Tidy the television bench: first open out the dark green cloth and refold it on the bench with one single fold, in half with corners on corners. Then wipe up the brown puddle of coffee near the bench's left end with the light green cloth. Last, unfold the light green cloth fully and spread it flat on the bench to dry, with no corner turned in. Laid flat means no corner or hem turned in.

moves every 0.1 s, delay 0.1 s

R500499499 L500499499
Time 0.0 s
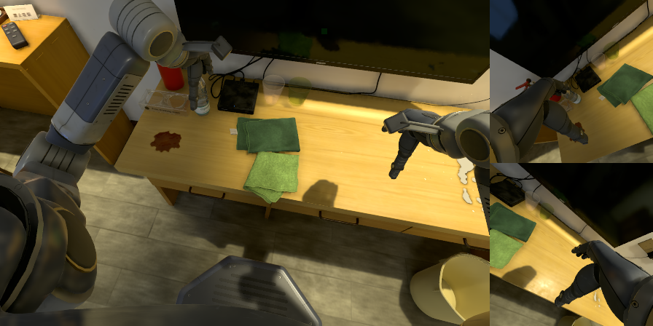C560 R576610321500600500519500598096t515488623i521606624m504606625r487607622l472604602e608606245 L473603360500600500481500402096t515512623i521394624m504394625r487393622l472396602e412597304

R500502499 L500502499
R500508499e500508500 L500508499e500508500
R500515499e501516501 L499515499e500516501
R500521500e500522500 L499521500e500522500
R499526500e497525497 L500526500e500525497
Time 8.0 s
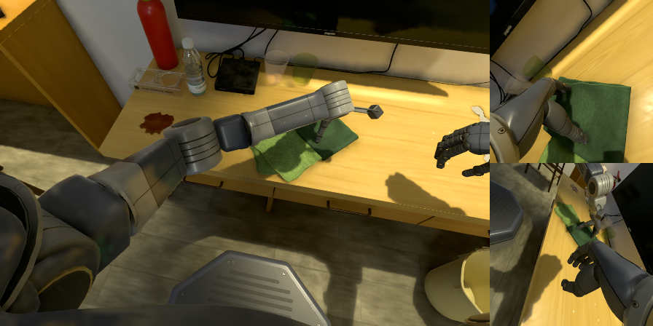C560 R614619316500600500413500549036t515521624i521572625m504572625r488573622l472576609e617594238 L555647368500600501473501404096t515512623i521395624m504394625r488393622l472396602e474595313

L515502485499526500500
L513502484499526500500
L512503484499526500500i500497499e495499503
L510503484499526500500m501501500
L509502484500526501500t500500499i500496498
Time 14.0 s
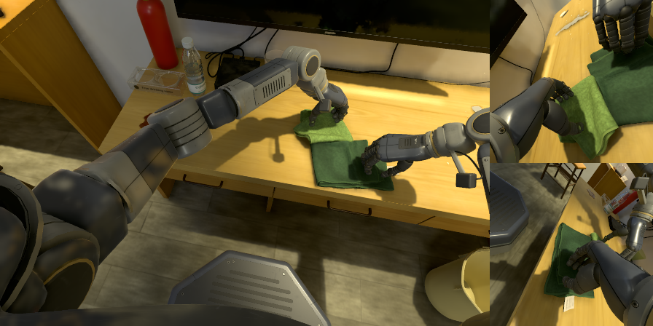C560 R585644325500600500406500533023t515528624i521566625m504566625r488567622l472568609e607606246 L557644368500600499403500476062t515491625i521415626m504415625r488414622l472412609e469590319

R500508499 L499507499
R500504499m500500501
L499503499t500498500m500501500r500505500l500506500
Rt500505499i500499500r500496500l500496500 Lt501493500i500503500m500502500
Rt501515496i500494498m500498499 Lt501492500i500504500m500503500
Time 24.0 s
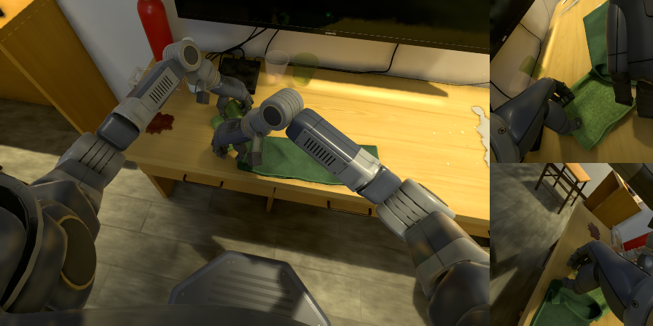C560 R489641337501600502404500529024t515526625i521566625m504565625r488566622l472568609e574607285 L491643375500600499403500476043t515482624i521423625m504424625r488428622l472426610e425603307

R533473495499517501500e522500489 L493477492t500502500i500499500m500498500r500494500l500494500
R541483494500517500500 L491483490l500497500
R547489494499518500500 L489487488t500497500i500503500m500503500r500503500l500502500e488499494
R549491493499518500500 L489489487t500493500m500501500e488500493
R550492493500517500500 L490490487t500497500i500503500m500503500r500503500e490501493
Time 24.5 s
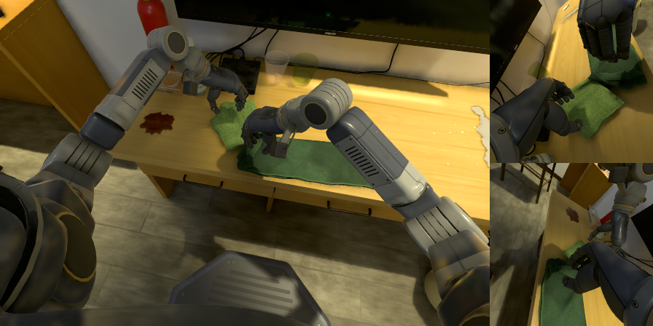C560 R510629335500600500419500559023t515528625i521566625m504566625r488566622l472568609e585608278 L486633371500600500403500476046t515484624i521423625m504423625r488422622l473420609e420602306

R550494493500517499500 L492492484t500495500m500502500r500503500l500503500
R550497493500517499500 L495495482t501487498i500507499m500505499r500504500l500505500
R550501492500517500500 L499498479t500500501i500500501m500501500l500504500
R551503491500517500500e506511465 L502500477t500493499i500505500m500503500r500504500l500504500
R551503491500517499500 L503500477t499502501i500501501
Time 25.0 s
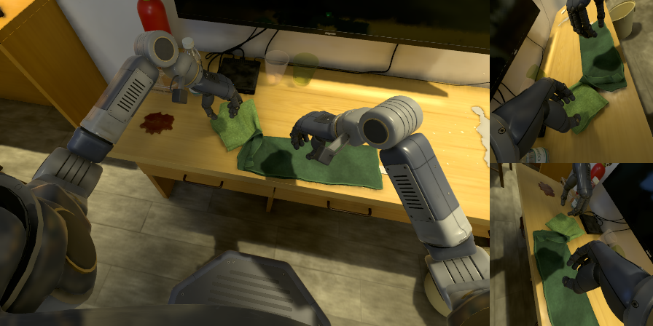C560 R538627331499600501443499582023t515528625i521566625m504566625r488566622l472568609e592615259 L483630361501600500403500476034t516475624i521427625m504426625r488427622l472426609e415605300

R551503492499517499500 L503500477t500496499i500503499m500501500r500504500l500503500
R550503492499517500500 L503501476t501487497i500507498m500504499
R550504492500517499500 L503501476t500499500i500505500m500504500r500504500l500504500
R550504492500517499500e497505477 L503501477t499503502i500502501m500504501
R547503492500516500500e499502482 L503501479t499506502m500503501
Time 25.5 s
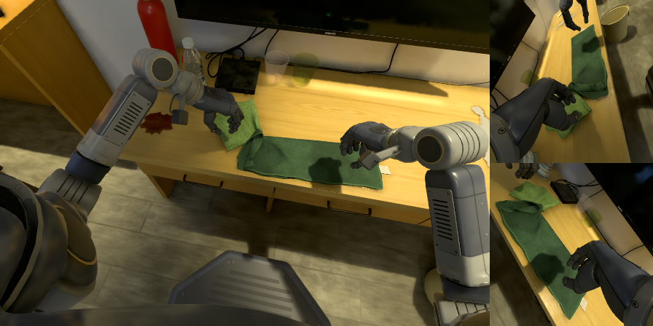C560 R566629327500600500473500596023t515528625i521566625m504566625r488566622l472568609e591621242 L485630348500600500403500476021t516468623i521434625m504431625r488433622l472431609e414610292

R529501495500510500500e499501490 L502500486t500497500i500501500m500501500
Lt500501500i500501500m500502500
R500500500 Lt500501500m500501500
hold
Li500499500
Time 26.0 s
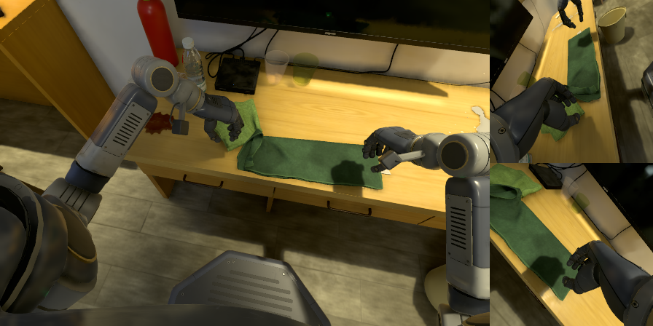C560 R576630326500600500485500599023t515528625i521566625m504566625r488566622l472568609e591622237 L485631344500600499403500476022t515472624i521435625m504434625r488434622l472432609e414613289

hold
hold
L500500500
hold
hold
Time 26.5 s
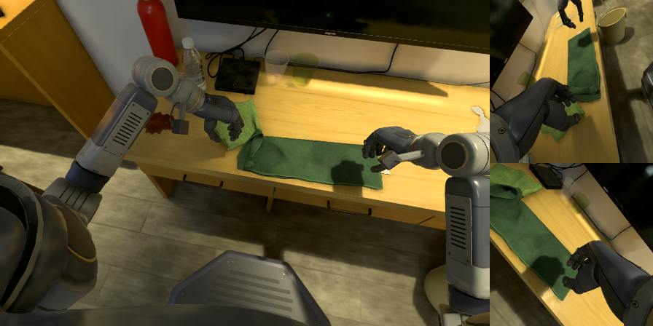C560 R576630326500600500485500599023t515528625i521566625m504566625r488566622l472568609e591621237 L485631344500600499403500476023t515472624i521434625m504434625r488434622l472432609e414613289

R512508510500507500500t500496500i500504500m500505500r500504500l500504500 L506501497
R523517520500514500500 L513502494500501500500t500501500m500499500r500499500l500499500
R523522520500514500500t500490500i500510500m500510500r500510500l500510500 L515503493500502500500e503499504
R518523516500511500500t500496500i500503500m500503500r500504500l500504500 L515502494500502500500
R510523509501506499500t500493500i500506500m500506500r500506500l500506500 L514502494
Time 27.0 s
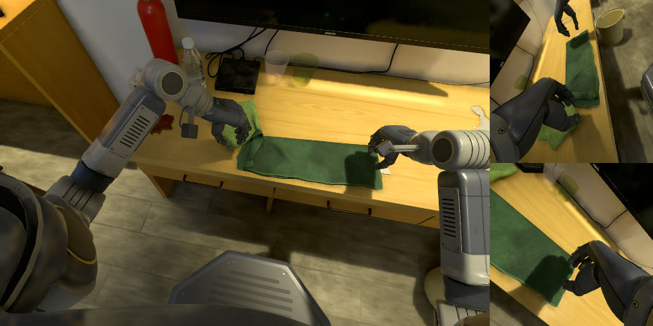C560 R584638333500600500502500600038t515521625i521573625m504574625r488574622l472576610e590622238 L491632342500600499402500478024t515473624i521434625m504433625r488433622l472431609e415613290

R503523502501502499500 L514502494500501500500i500499500
R500519499 L514502493500502500500
R501514499 L514502493t500501500r500499500l500499500
R511508498r500501500 L514502494500502500500
R522504496 L515502494i500499500m500499500
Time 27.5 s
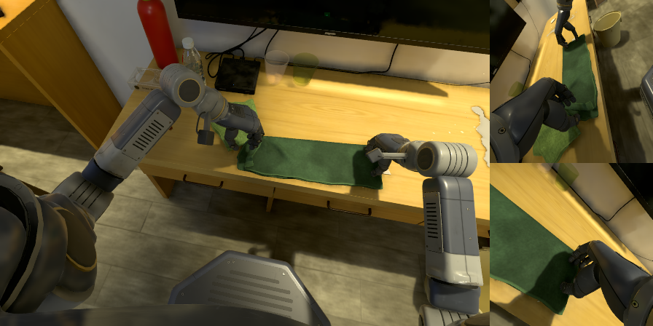C560 R587647335500600501505499600046t516516625i521577625m504577625r488578622l472580610e585625237 L499633339500600499402500481025t515473624i521433625m504433625r488432622l472431609e419613292

R528504496m500501501e510495496 L515503495500501500500
R528504495t498500500e511495496 L515503494500502500500l500499500
R528504494t497500500i501501500 L514502494
R526502495r500498500l500498500 L514502494501501499500t500501500r500499500
R517493496t498506499i500497500m499499500r500494500l500495500 L515502494501502499500
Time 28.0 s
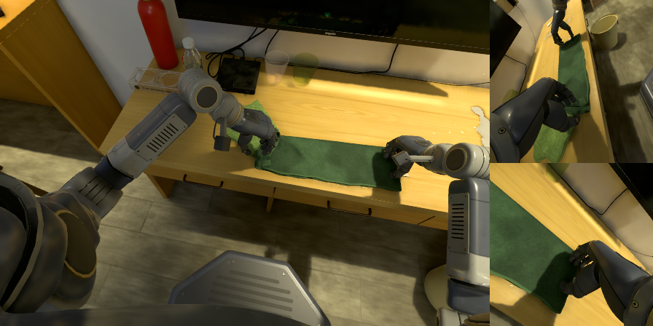C560 R601647333501600501505499600046t517516624i521578625m505577625r488578622l472580610e590622235 L507635336500600499401500484027t515474624i521432625m504432625r488432622l472429609e422614295

R507482497t500513498i500493500m499497500 L515502494500502500500i500499500m500499500
R502475493500498500500t502523495i499488498m500494499l501497500 L514502494
R501474487500496500500t502523494i499487497m500492498r500497500l501496500 L513502494500501500500t501501500l500499500
R502475479500493500500t499495502i500499501m500498501r500497500l500498500 L514502493500502500500
R503478475500491500500t498488504i501502502m500498501r500496500l500496500e508494487 L513502494
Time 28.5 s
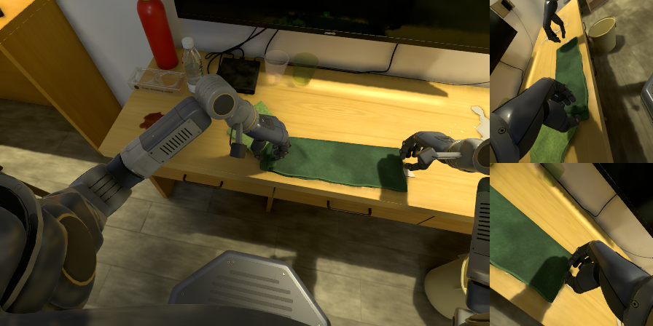C560 R604636327501600500499500600014t517538620i520565624m504570624r488571622l473573610e594619233 L516636332500600499401500487029t515475624i521431625m504431625r488431622l472429609e427614297

R502486483500493500500m500497501 L508501497
Rt500504499i500497499m500498499
Rt502517496i499492498m500497499 L499500500
Rt500501500i500499500m500499500
Rt500502500i500498500m500498500
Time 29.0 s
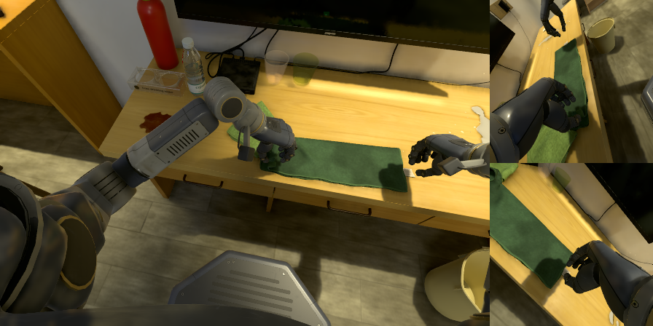C560 R605632323501600500493500600013t516538622i521563624m504568624r488568622l473570610e596618231 L518637332500600499401500487029t515475624i521431625m504431625r488431622l472429609e428614298

Rt499489502i500505501m500500501
Rt499492502
Ri500503501 L498506502
L497514506e497501497
L497517507
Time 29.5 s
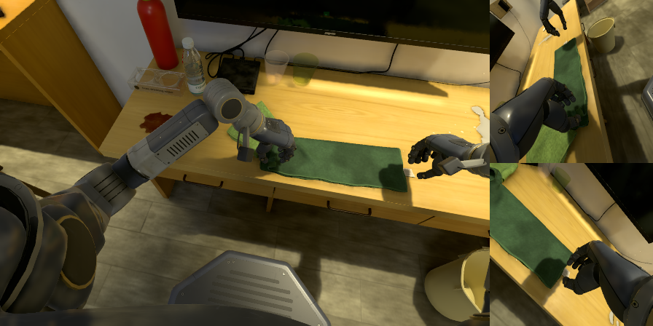C560 R605632323500600500493500600026t515527624i521567625m504567625r488568622l473570610e596618231 L517639333500600499401500487029t515475624i521431625m504431625r488431622l472429609e428614298

L498515505
L499513501
L499511500t500498500i500502500m500502500r500502500l500502500
L500507499t500496500r500506500l500506500
L501502500t500499500r500502500l500502500
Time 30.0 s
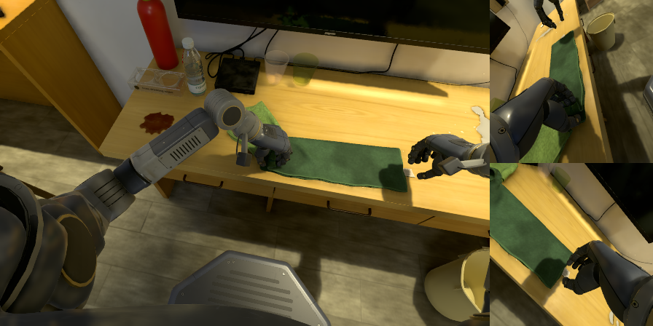C560 R605632323500600500493500600026t515526625i521567626m504567625r488568622l473570610e596618231 L517647334500600499401500487027t515474624i521432625m504432625r488432622l472430609e428616295

L502500500t500496499i500503499m500502499r500505500l500505500
L502499500t501485496i500509498m500505499l500504500
L502499500t502474491i499514496m500507498
L502500500t503473489i499514495m500508497r500502500l501502500
L502500500i500511496m500507498r500503500l501503500
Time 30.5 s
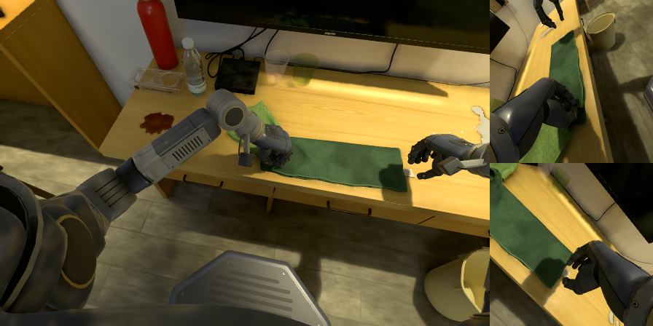C560 R605632323500600500493500600026t515526625i521567626m504567625r488568622l473570610e596618231 L518647335500600499401500487002t516457620i520441623m504439624r488438622l472436609e428616295

Lr500503500l500503500
L501500499t502491497i500510497m500504499r500503500l500504500
L502500499t502491497i499511497m500503500r500503500
L502499500t502491496i499513496m500504499r500503500l500503500
L502499500t502489495i498514495m500505499r500504500l500503500
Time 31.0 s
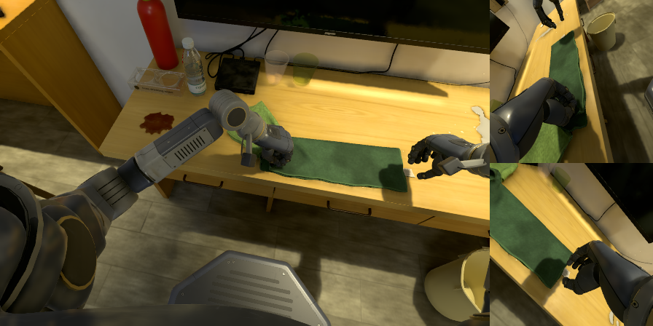C560 R605632323500600500493500600026t515526625i521567626m504567625r488568622l473570610e596618231 L519647335500600499401500487000t516448617i522443624m504445623r488443622l472441610e429616296

Li498515495l500503500
Lt503488494i499515494m501505499r500503500l500503500
L501493501t500514507i501499501m500498503
L501490501t500510506i500503500m500501502r500505500l500506500
Lt500508505i499504500m500503501r500505500
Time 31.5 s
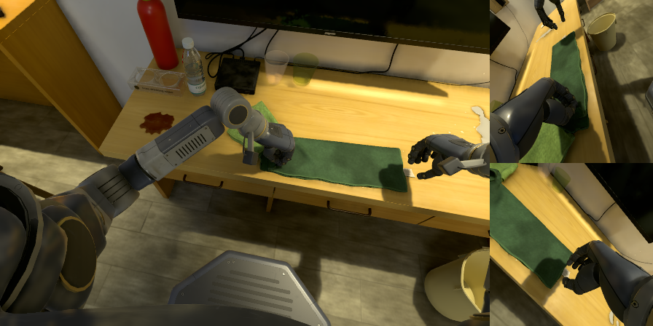C560 R605632323500600500493500600026t515526625i521567626m504567625r488568622l473570610e596618231 L520645335500600499401500487000t515453621i522443625m504446625r488448622l472446610e430615297

Lt500500502i499505500m500505500r500505500
Lt500497501i500505500m500505500
Lt500495500i500506499m500505500
Lt500493499m500502499
Lt502482493i499510496m501505497
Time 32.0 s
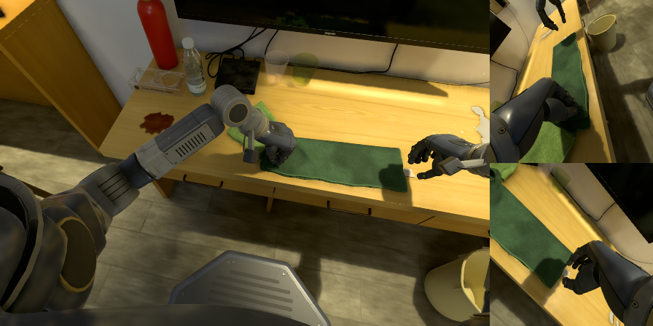C560 R605632323500600500493500600026t515526625i521567626m504567625r488568622l473570610e596618231 L520645335500600499401500487000t515458626i522448626m504451626r487453622l472451610e430614298

Lt504469486i498517492m501509495
Lt505464482i497521490m501511494
hold
hold
Lt505469484
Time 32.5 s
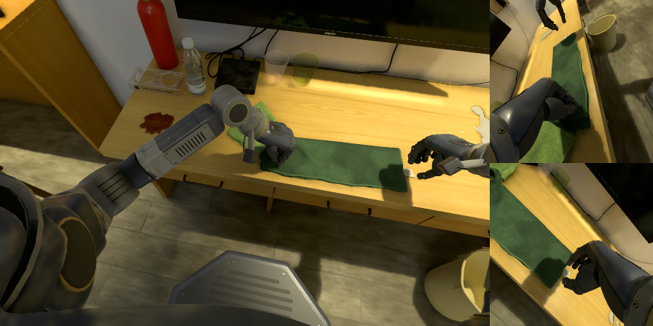C560 R605632323500600500493500600026t515526625i521567626m504567625r488568622l473570610e596618231 L520645335500600499401500487000t514452624i522448626m504452626r487453622l472451610e430614298

hold
Li497521490
hold
hold
hold
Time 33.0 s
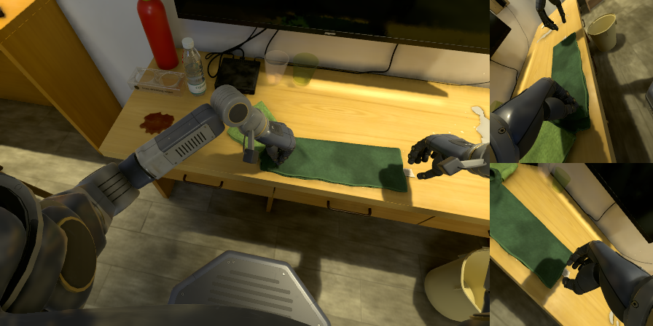C560 R605632323500600500493500600026t515526625i521567626m504567625r488568622l473570610e596618231 L520645335500600499401500487000t514452624i521448626m504452626r487453622l472451610e430614298

hold
hold
hold
hold
hold
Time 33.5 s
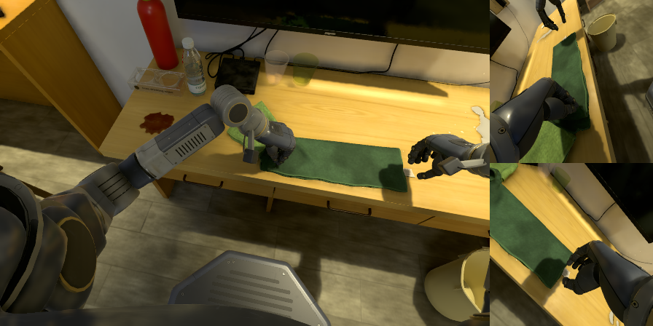C560 R605632323500600500493500600026t515526625i521567626m504567625r488568622l473570610e596618231 L520645335500600499401500487000t514452624i521448626m504452626r487453622l472451610e430614298

hold
hold
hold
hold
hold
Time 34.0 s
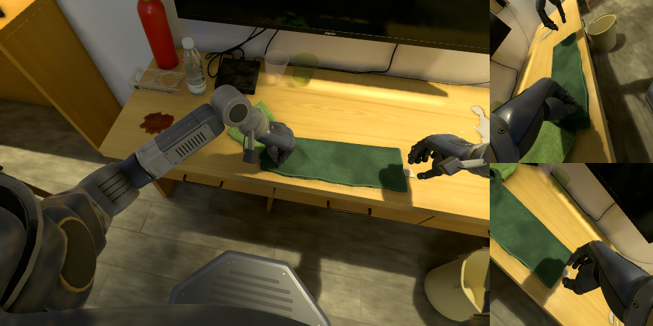C560 R605632323500600500493500600026t515526625i521567626m504567625r488568622l473570610e596618231 L520645335500600499401500487000t514452624i521448626m504452626r487453622l472451610e430614298

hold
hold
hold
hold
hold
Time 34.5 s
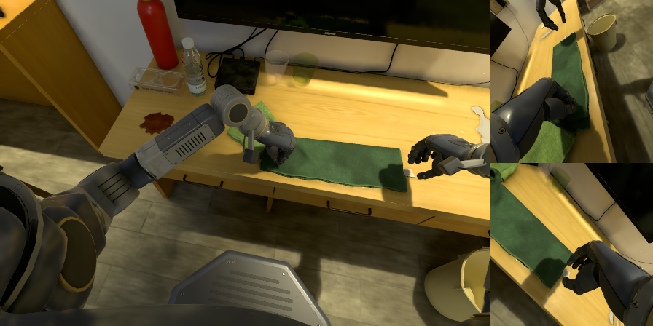C560 R605632323500600500493500600026t515526625i521567626m504567625r488568622l473570610e596618231 L520645335500600499401500487000t514452624i521448626m504452626r487453622l472451610e430614298

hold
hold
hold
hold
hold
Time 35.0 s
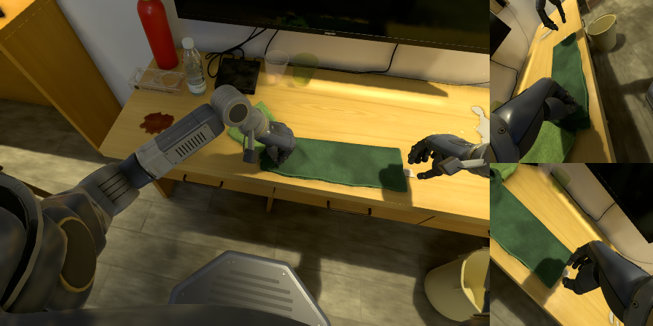C560 R605632323500600500493500600026t515526625i521567626m504567625r488568622l473570610e596618231 L520645335500600499401500487000t514452624i521448626m504452626r487453622l472451610e430614298

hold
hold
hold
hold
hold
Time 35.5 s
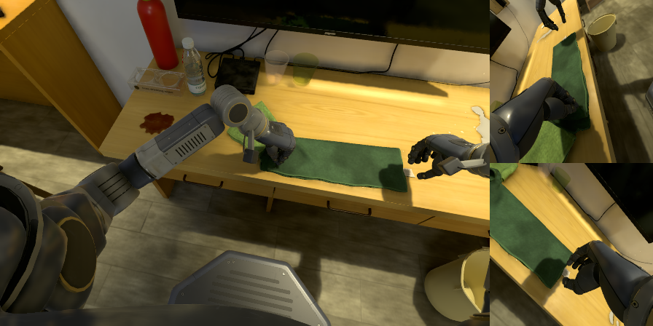C560 R605632323500600500493500600026t515526625i521567626m504567625r488568622l473570610e596618231 L520645335500600499401500487000t514452624i521448626m504452626r487453622l472451610e430614298

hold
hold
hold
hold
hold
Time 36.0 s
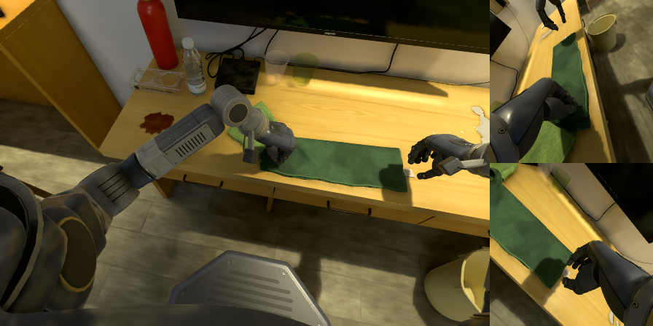C560 R605632323500600500493500600026t515526625i521567626m504567625r488568622l473570610e596618231 L520645335500600499401500487000t514452624i521448626m504452626r487453622l472451610e430614298

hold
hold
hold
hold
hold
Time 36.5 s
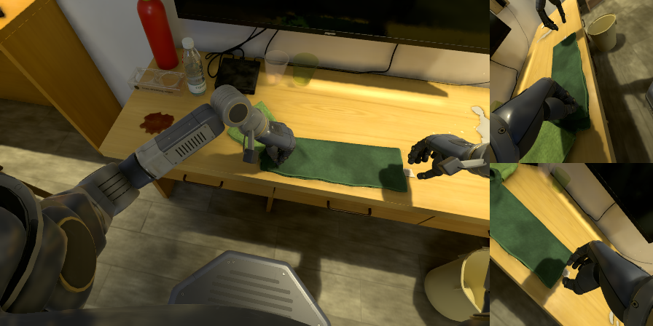C560 R605632323500600500493500600026t515526625i521567626m504567625r488568622l473570610e596618231 L520645335500600499401500487000t514452624i521448626m504452626r487453622l472451610e430614298

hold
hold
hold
L499498497501506500500t505470485r500499500
L498496496501511500500t504479490i498516493m501507496r500498500l500499500
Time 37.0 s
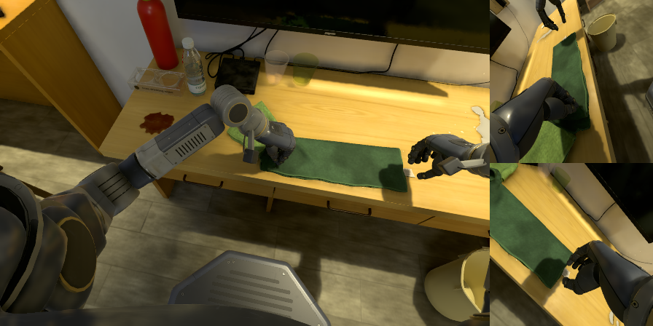C560 R605632323500600500493500600026t515526625i521567626m504567625r488568622l473570610e596618231 L520644335500600500400500491000t514452624i521448626m504452626r488453622l472451610e430614298

L498497497500508500500t502501498i499499499m500495499r500493500l500493500
Lt501512500i500498498m500489499r500490500l500487500
Lt501512500i501495499m500490500l500490500
Lt501511501i501493500m500493501r500492500l500494500
Ll500497500
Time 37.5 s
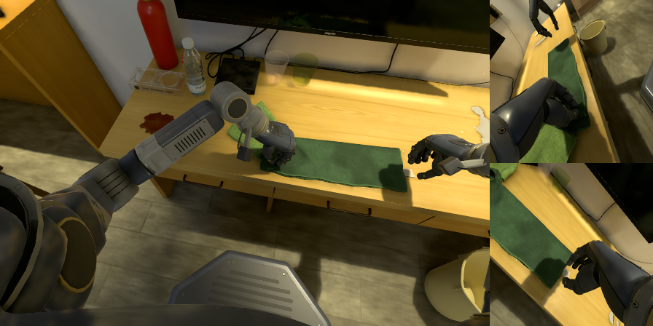C560 R605632323500600500493500600026t515526625i521567626m504567625r488568622l473570610e596618231 L520644334500600500400500498006t515463624i521443625m504441625r488443622l472439610e429613299

Lt500502500
hold
Lt500503500i500497500m500496500r500497500l500497500
L500500499r500497500
L500501499t500503500r500497500l500497500
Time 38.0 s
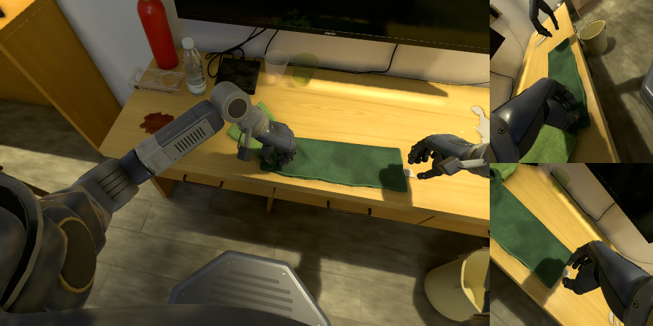C560 R605632323500600500493500600026t515526625i521567626m504567625r488568622l473570610e596618231 L520644334500600500400500498016t515468624i521438625m504438625r487437622l472435610e429613299

L500503499
L499504500
L499505500
L500507499
L500507499
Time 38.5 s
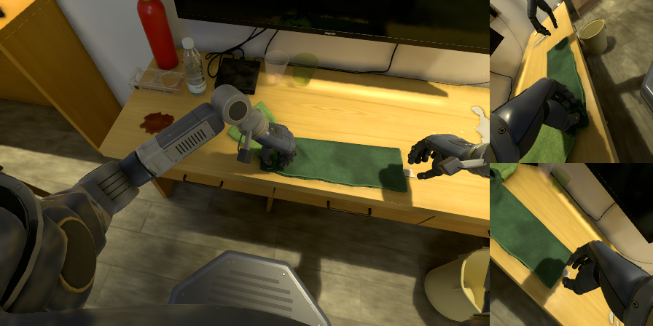C560 R605632323500600500493500600026t515526625i521567626m504567625r488568622l473570610e596618231 L520646334500600500400500498019t515470624i521436625m504436625r487435622l472433610e430614299

L499506499
hold
hold
L499503500500501500500t500495500i500505500m500505500r500505500l501506500
hold
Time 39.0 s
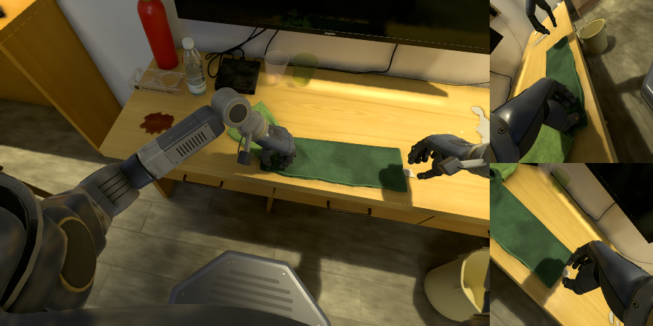C560 R605632323500600500493500600026t515526625i521567626m504567625r488568622l473570610e596618231 L520647334500600500400500498019t515470624i521437625m504436625r487436622l472433610e430615298

Li500505500m500505500r500506500l500506500
Lt500496500i500506500m500505500r500506500l500506500
Lt500496500i500506500m500505500r500506500l500506500
L499504499t500495500i499507500m500506500r500506500l500506499
Lt501495500i499507499m500506500r500506500l500506499
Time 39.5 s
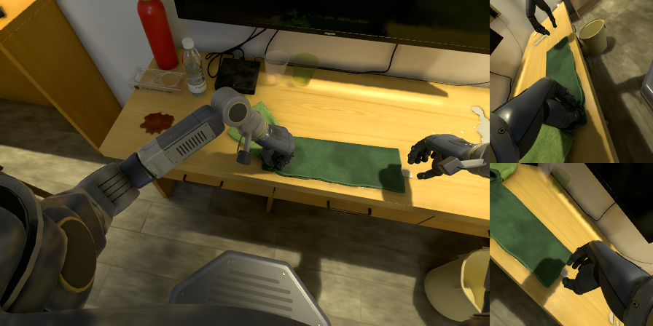C560 R605632323500600500493500600026t515526625i521567626m504567625r488568622l473570610e596618231 L520647334501600500400501499007t514466625i522444626m504444626r487445622l472444610e430614298

Lt501499499i500508498m500506499r500506500l500506500
Lt501499499i500507498m500507499r500505499
Lt501496499i500503499m500502499
Lt502483496i499508497m500503498
Lt504471489i498513494m501506496
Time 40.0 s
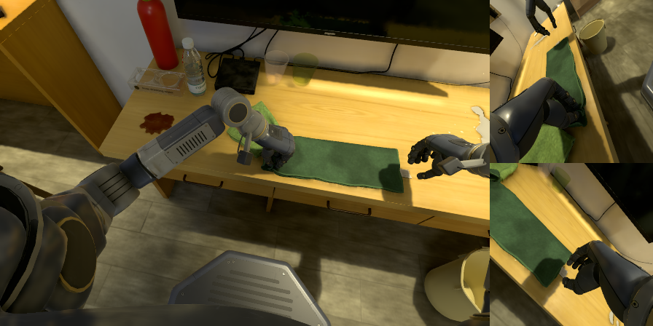C560 R605632323500600500493500600026t515526625i521567626m504567625r488568622l473570610e596618231 L520647334501600500400501499003t514466625i521449626m504449626r487453621l472451609e430614298

Lt505464483i498519491m501509495
hold
Lt505466484
hold
hold
